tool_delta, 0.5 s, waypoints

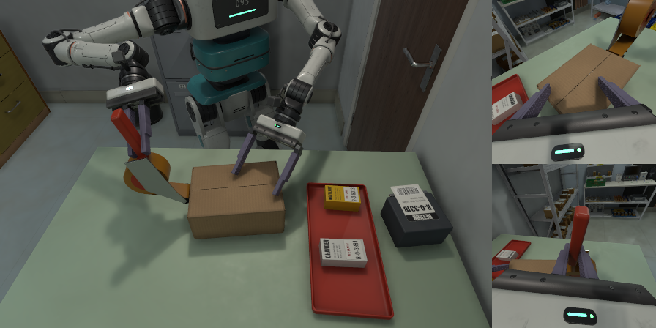R -273 469 519, 14 45 -88, -98 21 -5, 22. L -10 615 544, -47 61 -64, -80 0 60, 120. Base. Camera 736, -4 71 70, 100 6 0

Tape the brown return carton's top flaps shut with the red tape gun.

R519483492503500505478 L483499508500495500500 B500500500
